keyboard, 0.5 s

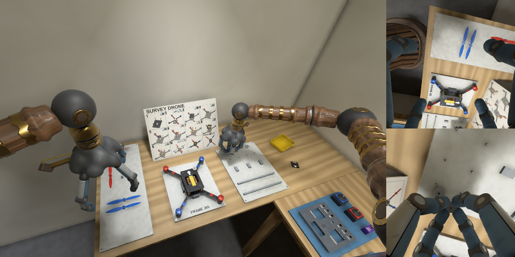R 249 788 685, 0 100 1, -6 1 -100, 14, tips 0 -16 179, 17 0 179, 0 18 180, -17 0 179. L -240 532 318, 0 100 0, -97 0 23, 150, tips 0 85 179, 85 0 179, 0 -85 179, -85 0 179. Base. Camera 852, 4 68 74, 100 -6 0

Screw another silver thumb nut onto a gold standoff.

R> a70 r32 s97 q39 x14 index 0 1 -1
